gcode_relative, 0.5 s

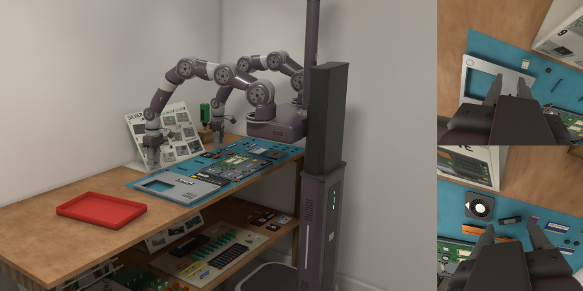R 529 -142 52, -1 0 -100, 43 -90 0, 70. L 521 352 91, 1 0 -100, 15 -99 0, 34. Base. Camera -928 1764 785, 58 -76 -30, -80 -61 0

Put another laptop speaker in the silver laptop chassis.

T1 G91 G1 X-0.2 Y0.2 Z-30.4 A0.0 B0.1 C0.0 S66.8
